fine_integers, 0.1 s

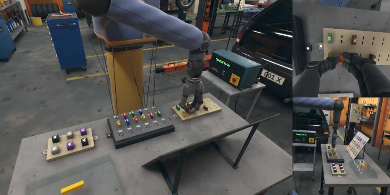R 701 97 54, 0 6 -100, 3 100 6, 2, tips 0 -13 176, 15 12 178, -15 11 178. Base. Camera 1257 -403 620, -75 33 -57, 40 92 0
70131,9656,5393,396,31373,911,213,0,-1329,17574,1517,1181,17768,-1517,1088,17767,0,0,0

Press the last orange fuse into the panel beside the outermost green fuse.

70022,9369,8269,395,31383,901,0,0,1412,16064,1517,-1014,16671,-1517,-1007,16767,3,2,-3
